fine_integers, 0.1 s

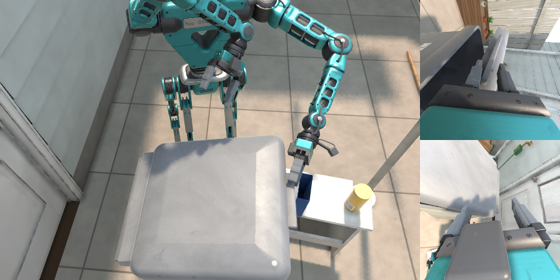R 380 -12 1123, 67 -52 -52, -3 -73 69, 94. L 658 182 977, 80 -53 -28, 14 -29 95, 35. Camera 1102 -142 1919, -56 8 -82, 17 99 -2
38017,-1168,112333,22400,3103,8856,9400,65838,18247,97723,17736,7655,7874,3548

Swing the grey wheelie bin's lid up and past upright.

37993,-1201,112332,22407,3107,8862,9400,65635,16523,103127,18105,6900,8709,3460
